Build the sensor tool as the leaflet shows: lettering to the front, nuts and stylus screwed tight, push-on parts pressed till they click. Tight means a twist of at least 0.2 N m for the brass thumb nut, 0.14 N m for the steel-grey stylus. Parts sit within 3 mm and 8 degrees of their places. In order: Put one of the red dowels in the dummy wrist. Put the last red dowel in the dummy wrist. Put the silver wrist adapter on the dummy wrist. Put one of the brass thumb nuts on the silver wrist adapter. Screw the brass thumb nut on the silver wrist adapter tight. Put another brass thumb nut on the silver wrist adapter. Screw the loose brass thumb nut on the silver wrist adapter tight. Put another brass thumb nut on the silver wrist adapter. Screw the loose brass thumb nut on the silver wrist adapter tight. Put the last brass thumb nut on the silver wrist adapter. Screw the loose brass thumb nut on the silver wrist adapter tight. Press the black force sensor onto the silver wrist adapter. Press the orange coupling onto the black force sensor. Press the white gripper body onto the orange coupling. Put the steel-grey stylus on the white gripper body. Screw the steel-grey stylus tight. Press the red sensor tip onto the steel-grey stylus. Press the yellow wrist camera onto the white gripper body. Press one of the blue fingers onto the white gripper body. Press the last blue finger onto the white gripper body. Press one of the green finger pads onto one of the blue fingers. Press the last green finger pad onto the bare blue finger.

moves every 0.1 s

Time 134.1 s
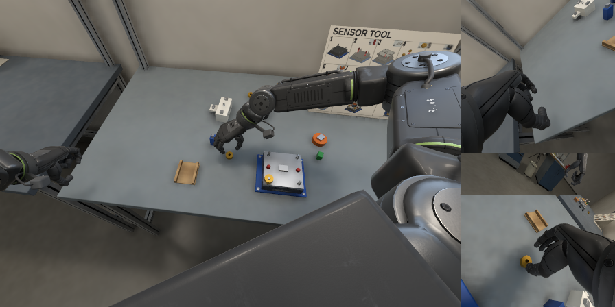C558 R499630336501600499403501478035t513516604i518563605m504564605r489564602l477566592e584556321 L398612305500600500499500400020t514483590i514438592m505464562r491466555l482468550e373543215 E477557

hold
hold
hold
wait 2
Rt500499500i500502500
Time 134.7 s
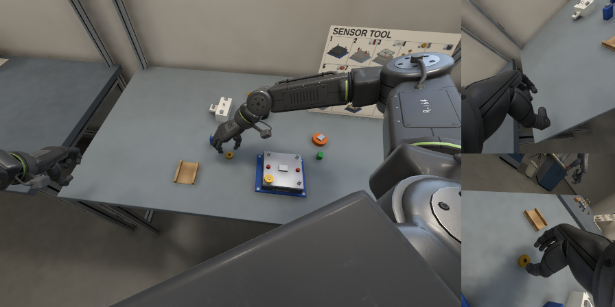C558 R498631337500600500403500477035t513516604i518563605m504564605r489564602l477566592e583557321 L398612305500600500499500400020t514483590i514438592m505464562r492466555l482468550e373543215 E477557

Rt500493501i500508501m500504501r500495499l500499500
Rt500484501i501514501m500513501r501482490l502487497
Rt500478500i502521500m501521501r501472473l505471484
Rt500480498i502519498m502522499r502475460l505469469
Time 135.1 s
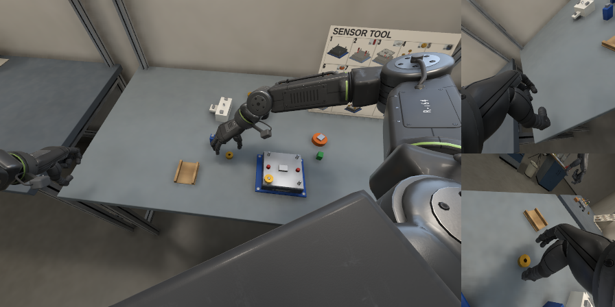C558 R498631337500600500403500477070t513498605i519581606m504579607r491541585l479544584e583557321 L398612305500600500499500400020t514483590i514438592m505464562r491466555l482468550e373543215 E477557

Rr501486467l504480465
Rm501507499r500498481l501494473
Rr500500494
hold
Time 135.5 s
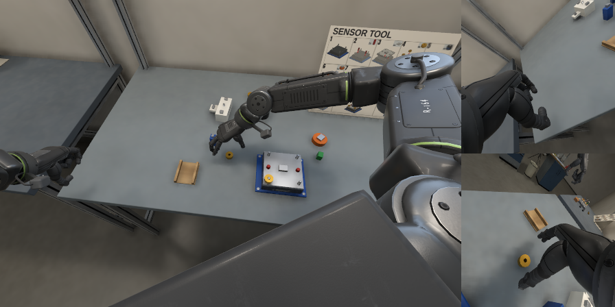C558 R498631337500600500403500477081t513490603i520589604m505589605r491534558l482532552e583557321 L398612305500600500499500400020t514483590i514438592m505464562r491466555l482468550e373543215 E477557

Rt500501501r501500497
R501502499t500511501i500494501m500494500
R501507499t500516501i500489501m500488500
R502512500t500512501i500488501m500488500e496502502
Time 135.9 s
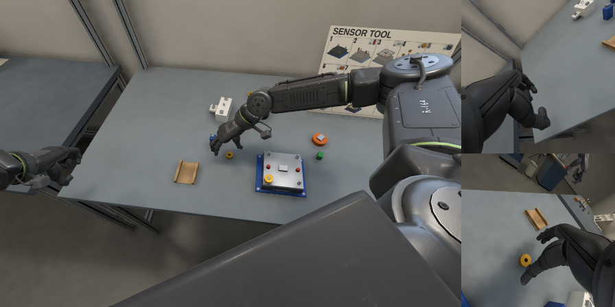C558 R498632337500600500403500477069t512499604i520581606m505582605r492534556l482532550e583557321 L398612305500600500499500400020t514483590i514438592m505464562r491466555l482468550e373543215 E477557

R502515500i500489500m500488500e497505501
R502516500t500506500i500489500m500488500e495505502
R502517499t500509499i500490500m500489500
R501517499t501517497i500512501m500511501r500500499l500500499
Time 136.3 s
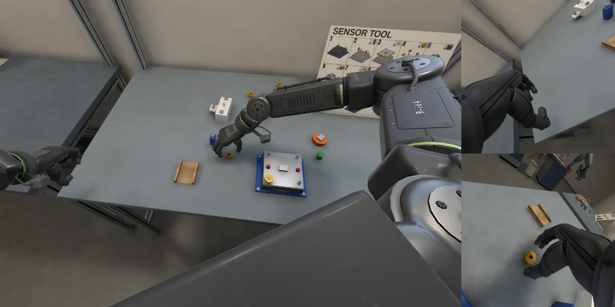C558 R498637337500600500403500477046t513510605i520568606m505568605r492534555l482532550e582558322 L398612305500600500499500400020t514483590i514438592m505464562r491466555l482468550e373543215 E477557

R501516499t500493499i500509501m500499500r499500500
R501511499t500495500i500499499m500496500
R501507499t500497500i500495499m500493499r500500501l501500500
Rt500503500i500498498m500496499
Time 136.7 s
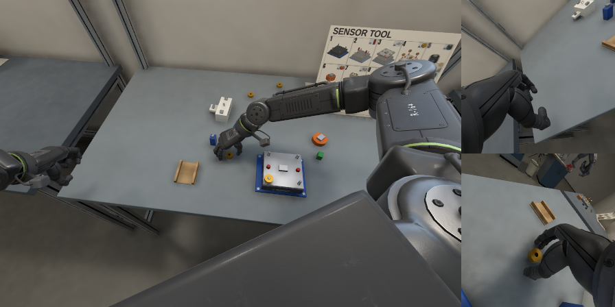C558 R499641337500600500403500477049t513509605i520572606m505568606r491534556l482533550e581561322 L398612305500600500499500400020t514483590i514438592m505464562r491466555l482468550e373543215 E477557

R500500499i500498498m500498499
Ri500501500
Rt501516497i500495500m500491498r500500498l500500499
Rt500499500i501500500m500500501r500500499
Rt499500500i500497500m500501501l500500501
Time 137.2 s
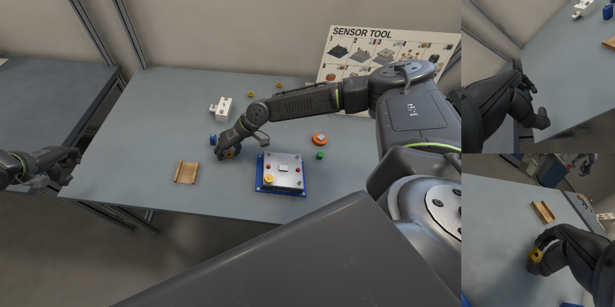C558 R498641337500600500403500477035t513519604i520571606m505562604r492534555l482533549e581561322 L398612305500600500499500400020t514483590i514438592m505464562r492466555l482468550e373543215 E477557

Rt499500501i500496500m500498501r500500501l500500501
Rm500495500
Ri500496500
Rt500505500i500495500m500495500
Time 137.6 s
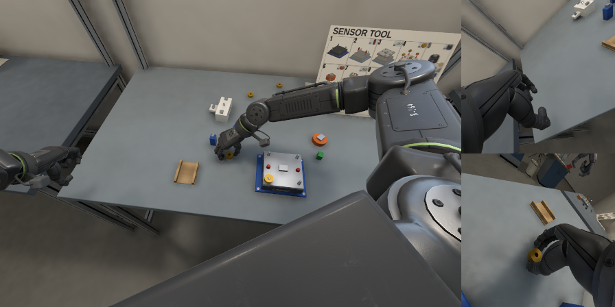C558 R498641337500600500403500477033t512518605i520567606m505560605r492534556l482533550e581561322 L398612305500600500499500400020t514483590i514438592m505464562r491466555l482468550e373543215 E477557

Rt500505500i500495500m500495500
Ri500494500m500495500
Rt500505500i500494500m500494500
Rt500500499i500493500m500499500
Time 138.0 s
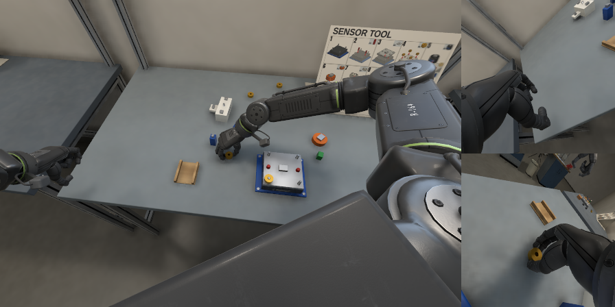C558 R498641337500600500403500477025t513521605i520561606m505557606r492534556l482533550e581561322 L398612305500600500499500400020t514483590i514438592m505464562r491466555l482468550e373543215 E477557

Ri500493499m500500499
Ri500493499
Rt500502500i500497500m500498499
Rt501511498i499496499m500494498r500500499l500500499
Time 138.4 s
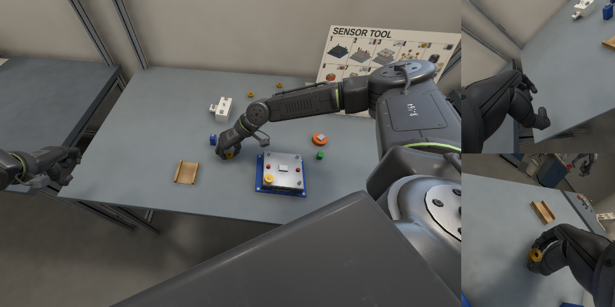C558 R498641337500600500403500477024t512520604i520555606m505556605r492534556l482533550e581561322 L398612305500600500499500400020t514483590i514438592m505464562r491466555l482468550e373543215 E477557

Rt502519495i499493498m499491497r500500497l500500498
R502492499t503523493i499490497m499490497l501500498
R505481499500499500500t502521493i499490497m499490496l501500498
R514469497500496500500t502521493m500489496r500500498l501501498
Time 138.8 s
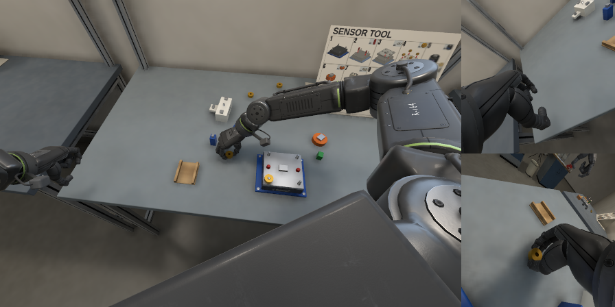C558 R499639337500600500403500477020t513523604i521555605m505555605r492534553l483533548e582560322 L398612305500600500499500400020t514483590i514438592m505464562r491466555l482468550e373543215 E477557

R528461495500493500500r500500498
R541459493500489500500i498489497r500500498l500500498
R552461491500486500500
R558465490499484500500r500500498l500500498
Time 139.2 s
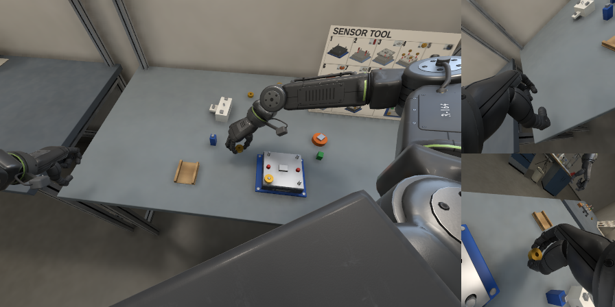C558 R507629336500600501405501470020t513523604i521554606m505555605r492534551l483533546e592555316 L398612305500600500499500400020t514483590i514438592m505464562r491466555l482468550e373543215 E477557

R562470489499483500500
R564475489499482500500
R566479489499481500500r500501498l500501498
R567484489499481499500
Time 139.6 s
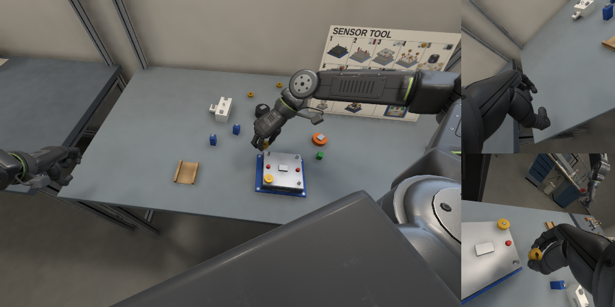C558 R526620333500600501412500453020t513523604i520554606m505555605r492534549l482533545e604552305 L398612306500600500499500400020t514483590i514438592m505464562r491466555l482468550e373543215 E477557

R568490489499481499500
R562500490499483499500
R552512491499486499500r499501499l500501500
R537520493499490499500
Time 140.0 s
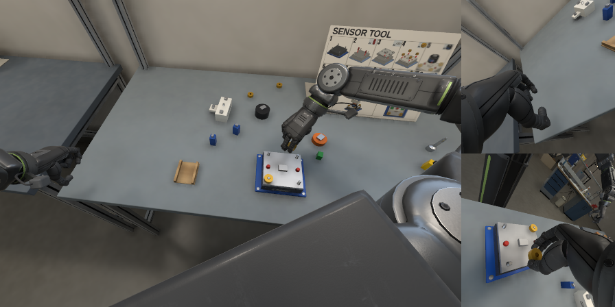C558 R548618330500600501423500436020t513523604i520554606m505555605r492535548l482534543e611551296 L398612306500600500499500400020t514483590i514438592m505464562r491466555l482468550e373543216 E477557

R521522496
R510517498
hold
hold
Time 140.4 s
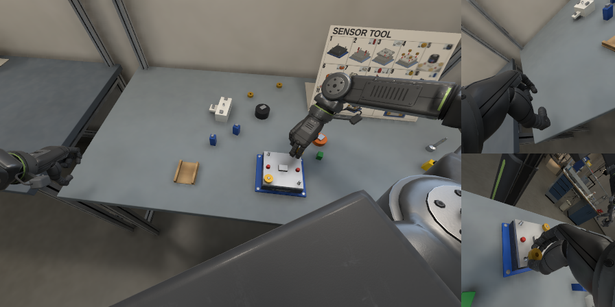C558 R553623329500600500427500432020t513523604i520554606m505555605r491535547l482535543e612552295 L398612306500600500499500400020t514483590i514438592m505464562r491466555l482468550e373543215 E477557

hold
R500500498
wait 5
R499499499
hold
hold
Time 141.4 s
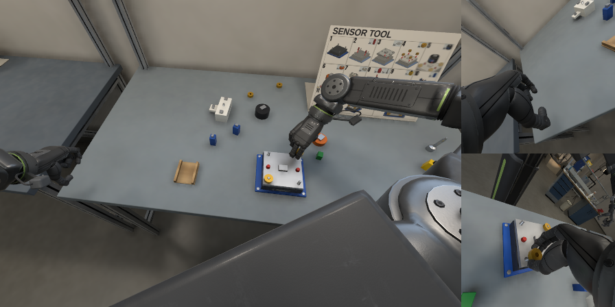C558 R553624329500600500427500432020t513523604i520554606m505555605r491535547l482535543e612552295 L398612306500600500499500400020t514483590i514438592m505464562r491466555l482468550e373543215 E477557

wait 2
R501499499
R502499499500500501500
R503500499
R502501499
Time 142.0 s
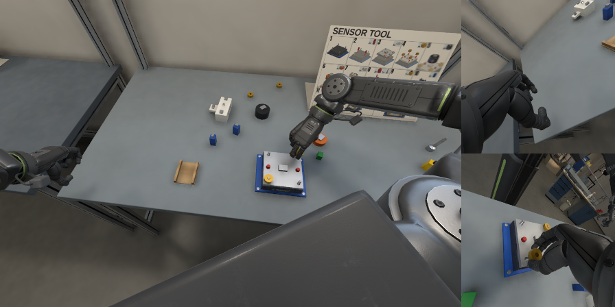C558 R553624329500600500427500432020t513523604i520554606m505555605r491535547l482535543e612552295 L398612306500600500499500400020t514483590i514438592m505464562r491466555l482468550e373543215 E477557

R501502499
R500503499
R500503499
R500503499
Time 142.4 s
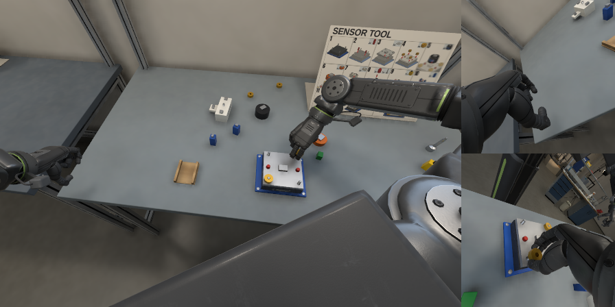C558 R554625329500600500427500432020t513523604i520554606m505555605r491535547l482535543e612552295 L398612306500600500499500400020t514483590i514438592m505464562r491466555l482468550e373543215 E477557

R500503499
hold
R500502499
hold
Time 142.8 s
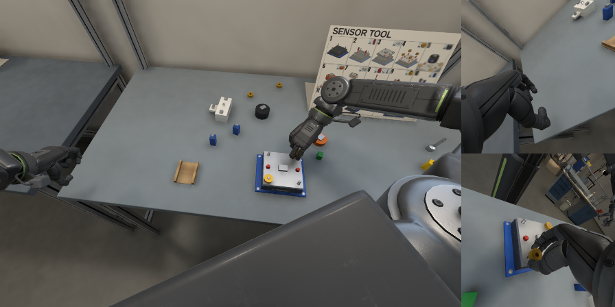C558 R553626329500600500427500432019t513523604i520554606m505555605r491535547l482535543e611552295 L398612306500600500499500400020t514483590i514438592m505464562r492466555l482468550e373543216 E477557

hold
R500500499
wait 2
R500501499i498490496m500488495r500501500
R500503499
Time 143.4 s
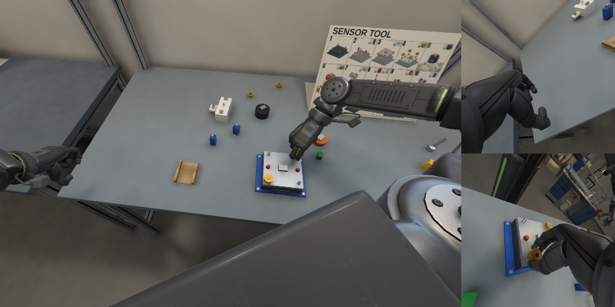C558 R554626329500600500427500432020t513523604i520554606m506555605r491535547l482535543e611552295 L398612306500600500499500400020t514483590i514438592m505464562r491466555l482468550e373543215 E477557

R499506500
R499506500500502500500
R499505500500515500500
R500502499501531500500
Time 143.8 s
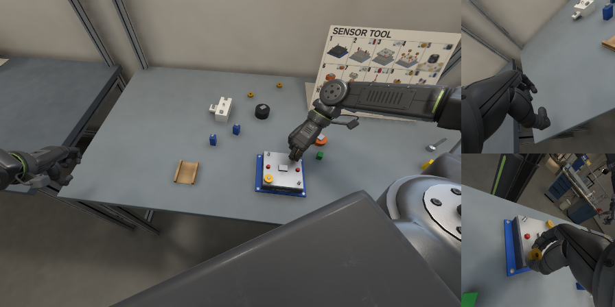C558 R553628329500600500424500434020t513522604i520554605m506555605r491536547l482535543e611553296 L398612306500600500499500400020t514483590i514438592m505464562r491466555l482468550e373543215 E477557

R500500499501547500500
R500499499501557500500
R500499499500563500500e519492458 Le499500501
R500499499500564501500
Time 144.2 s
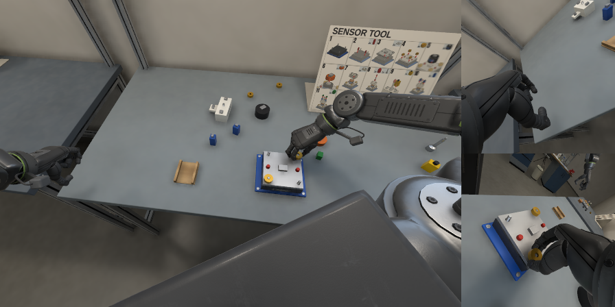C558 R553629329501600500401501484020t513522604i520554605m507555605r491536547l482535543e617550286 L398612306500600500499500400020t514483590i514438592m505464562r491466555l482468550e373543216 E477557

R500499499501560501500
R500499499501553502500
R500498499501546502500
R500498499501540502500e505498485
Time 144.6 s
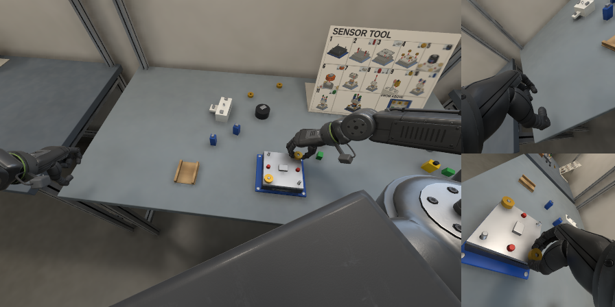C557 R554629329501600500410501543020t512522604i520554605m507555605r491536547l482535543e620548276 L398612306500600500499500400020t514483590i514438592m505464562r491466555l482468550e373543216 E477557

R500499499501538501500
R500499499501537501500
R500499499501537501500
R500498499501535501500
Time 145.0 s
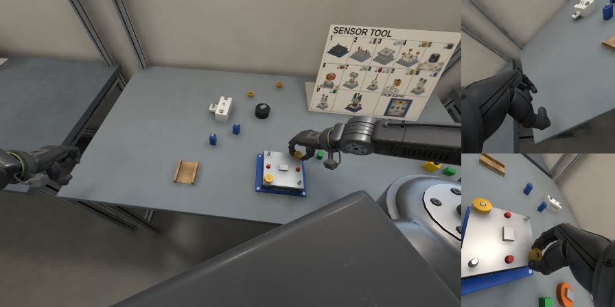C558 R553628329500600500434500575019t511523604i520554605m507555605r491536547l482535543e621548272 L398611306500600500499500400020t514483590i514438592m505464562r491466555l482468550e373543215 E477557

R500498500501525500500
R501498500501515500500t505520494i498491498m498487494
hold
hold
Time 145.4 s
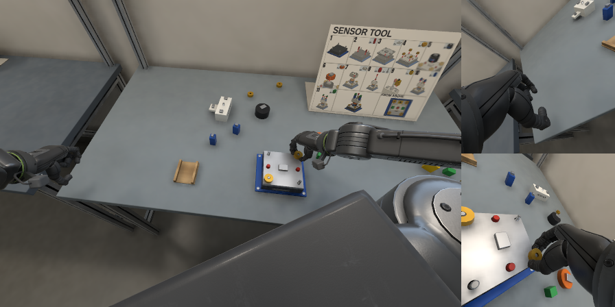C558 R553628329499600500452500588020t513523604i520554605m506555605r491536547l482535543e621550272 L398611306500600500499500400020t514483590i514438592m505464562r492466555l482468550e373543215 E477557

R500499499
hold
hold
R500497499t501515495i499493497m500491496e500503497
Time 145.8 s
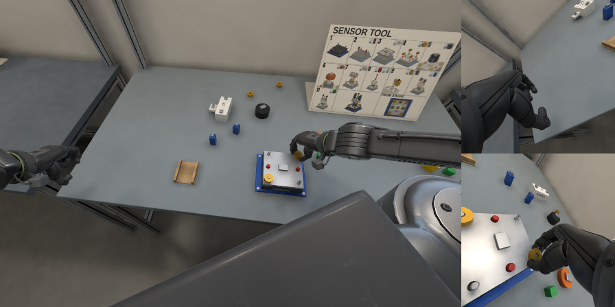C558 R553628329500600500453499588020t514523604i519554606m505555605r491536547l482535543e621550272 L398611306500600500499500400020t514483590i514438592m505464562r492466555l482468550e373543215 E477557

R500496499500499500500t500505499i500497499m500497499
Rt500499500i500501500m500501500
R500497499500497500500t500499500i500501500m500501500
R500498498500488500500t500499500i500502500m500502500
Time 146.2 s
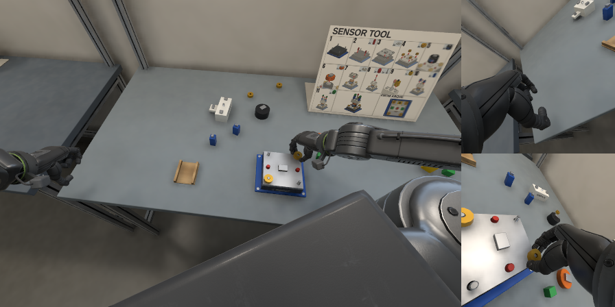C558 R553628329500600500452499587023t514520605i520556606m505556605r491536547l482535543e621552271 L398612306500600500499500400020t514483590i514438592m505464562r491466555l482468550e373543216 E477557

R500499498500477500500t500498500i500503500m500502500
R500499499500470500500t500495500i500507500m500506500r500499501l500499501
R500499500500470500500t500496500m500506500r500500503l500500502
R500499501501478500500t499497500i500504500r500498505l500498504
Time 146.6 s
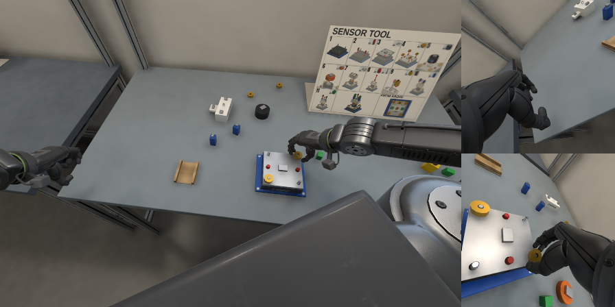C558 R553628329500600500433500574030t514518605i520560606m505560605r491536548l482535544e621549272 L398612306500600500499500400020t514483590i514438592m505464562r491466555l482468550e373543216 E477557

Rt499499500m500501500r500499503l500499502
Rr500498503l501498503
Rr500499503l501499502
Rl501499502
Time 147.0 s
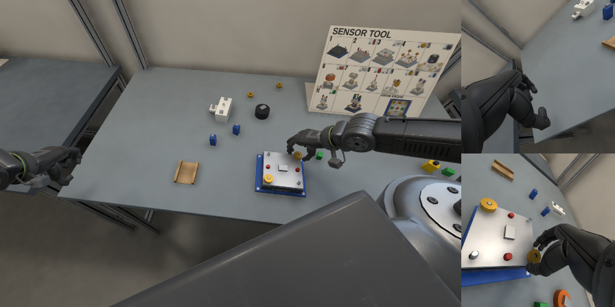C558 R553628330500600501423500564034t513516605i520563606m505563605r492534553l482533548e621547273 L398612306500600500499500400020t514483590i514438592m505464562r492466555l482468550e373543216 E477557

hold
Rt500503500i500497500m500497500r500500502l500500502
R501499498500502500500t500506500i500494500m500495500
R501499498500503500500m500495500
R501499498500504500500t500505500i500494500m500495500
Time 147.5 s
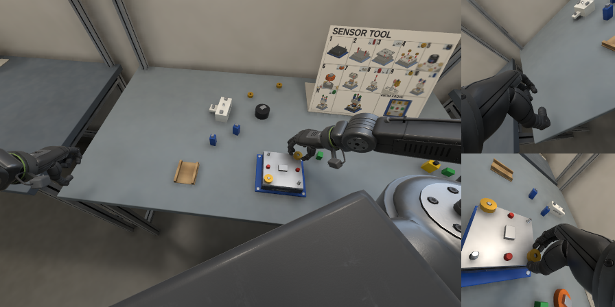C558 R553628329500600500424500565026t513520605i520558606m505558605r492533556l482532550e621547273 L398612306500600500499500400020t514483590i514438592m505464562r491466555l482468550e373543216 E477557

Rt500505500i500494500m500495500
R500500499500502500500t500500499i500494500m500497500
R500500499500503500500t500505499i500497499m500498499
R501500499500511500500t501513496i499494497m500495497r500500498l500501498
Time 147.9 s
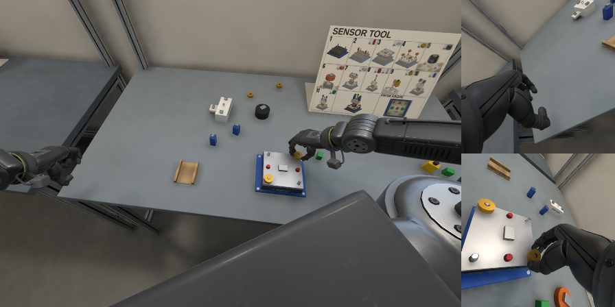C558 R553628329500600500426500567022t513521605i520554606m505556606r492533556l482532550e621548273 L398612306500600500499500400020t514483590i514438592m505464562r492466555l482468550e373543216 E477557

R501500498500520500500t502521493i499491496m500491496l501500498
R501499499500526500500t503521493i498490497r500500497
R500499499500528501500m499490497l501500498e500511496
R500498500501521501500i498489497m499490496r500500498
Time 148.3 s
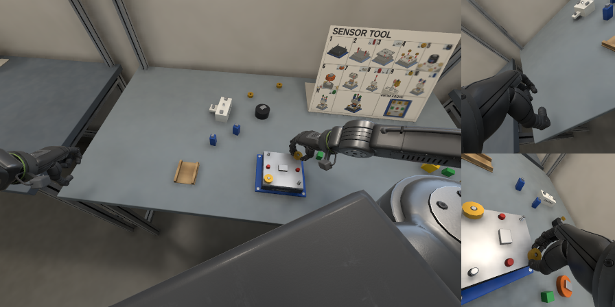C558 R554628329500600500443500582019t512524604i520555605m505556605r492533553l483533548e622550272 L398612306500600500499500400020t514483590i514438592m505464562r491466555l482468550e373543216 E477557

Rr500500498l500500498
Rr500500498l500500498
hold
Rr500500498l500501498
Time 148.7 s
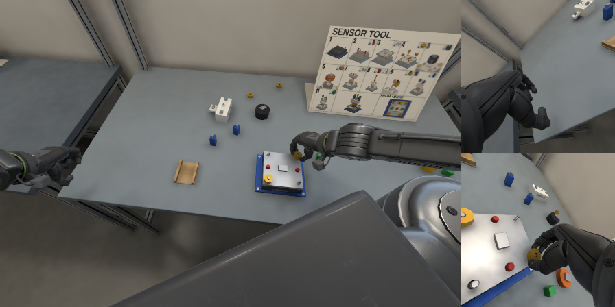C558 R553628329499600501452499588019t513523604i520554605m505556605r492533551l482533545e621552271 L398612306500600500499500400020t514483590i514438592m505464562r491466555l482468550e373543216 E477557

R500499499
hold
Rm500491497r500501498l500501499
Rt502515496i498492498m500493498r500501499
Rt501505499i499497499m500498499r499500500
Rt500499500i500501500m500501500r500499501l500499501
R500499499500499500500t500499500i500501500
R500499499500497500500t500498500i500502500m500502500
R500500499499486499500t500498500i500502500m500502500
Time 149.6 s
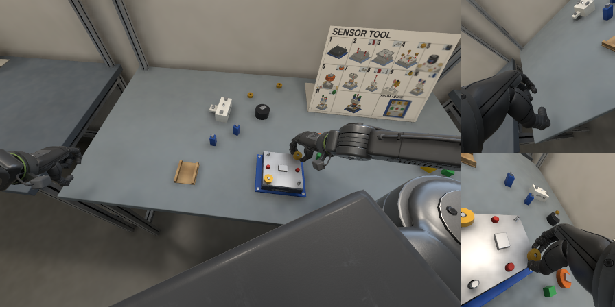C558 R553628329499600501452499588023t512521604i520556606m505557605r492533549l482533545e621551271 L398612306500600500499500400020t514483590i514438592m505464562r492466555l482468550e373543216 E477557

R501500499499473499500t500495500i500507500m500505500r500500501
R501500499500464500500t500496500i500505500r500500503l501499502
R500499500500461500500m500503500
R500499501501460501500l500500504e497493512
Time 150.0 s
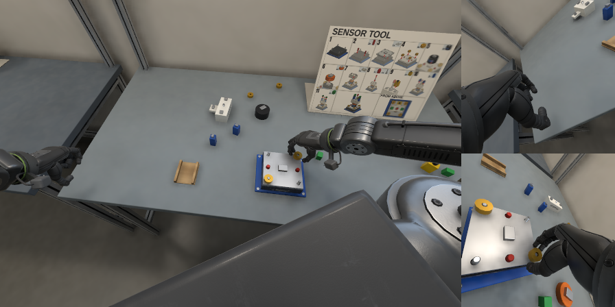C558 R554629329501600499426501568033t512517604i520562606m505562605r492533552l482532546e621548273 L398612306500600500499500400020t514483590i514438592m505464562r492466555l482468550e373543216 E477557

R500499501501459500500r500500502
R500499500501453501500
R499498499500446501500
R498497499500438502500r500500501l500500501
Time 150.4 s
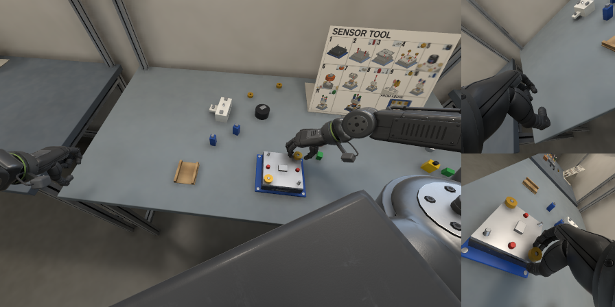C558 R554629329502600500403502526033t512517604i520562606m505562605r492533554l482533549e620548278 L398612306500600500499500400020t514483590i514438592m505464562r492466555l482468550e373543216 E477557

R498497499500433502500
R498498499500430502500
R499498499500428501500r500501501
R499498499499428500500
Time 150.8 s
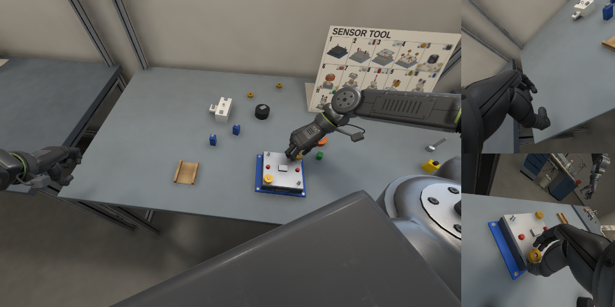C558 R554628329500600501411500455033t512517604i520562606m505562605r492533554l482533550e614551290 L398612306500600500499500400020t514483590i514438592m505464562r491466555l482468550e373543216 E477557

R499499499499430499500r500501501e469509547
R499499499499437499500e469498544
R500499499500446499500e468484541 Le501500501
R501498500500453498500e468472537 Le500500500
